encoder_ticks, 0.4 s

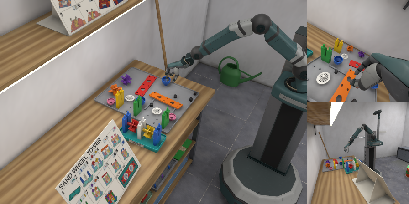R joints 69 45 88 6 26, 332 -626 175, 28 0 -96, 1 -100 0, 8, tips 15 30 125, 16 63 126, 6 44 74. Torso joints 674. Base. Camera 1643 146 1332, -62 -42 -66, -58 81 3
2832,2565,3054,2115,2344,8,15,30,125,16,63,126,6,44,74,674,0,0,2048

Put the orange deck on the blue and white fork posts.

2835,2676,2998,2063,2338,55,15,-1,125,15,95,125,6,44,74,674,0,0,2048
